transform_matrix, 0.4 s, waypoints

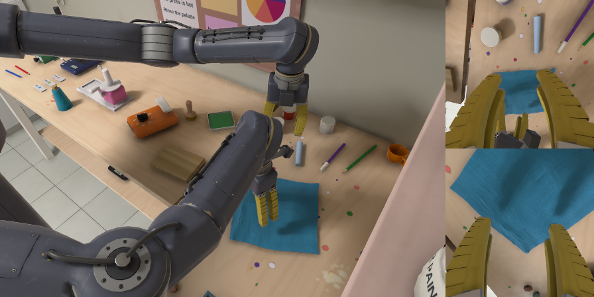R 664 -30 54, 0 0 -100, 43 -90 0, 86. L 762 128 158, 0 0 -100, 96 -28 0, 55. Camera 594 -453 697, 0 70 -72, 100 -7 -6
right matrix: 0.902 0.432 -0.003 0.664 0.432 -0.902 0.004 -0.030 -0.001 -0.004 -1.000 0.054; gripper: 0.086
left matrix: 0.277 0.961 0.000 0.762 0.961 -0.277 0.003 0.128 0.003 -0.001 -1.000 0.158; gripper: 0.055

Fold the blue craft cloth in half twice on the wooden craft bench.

right matrix: 0.632 0.775 -0.006 0.679 0.775 -0.632 0.004 -0.060 -0.001 -0.007 -1.000 0.061; gripper: 0.072
left matrix: 0.276 0.961 -0.002 0.749 0.961 -0.276 0.000 0.085 0.000 -0.002 -1.000 0.118; gripper: 0.054
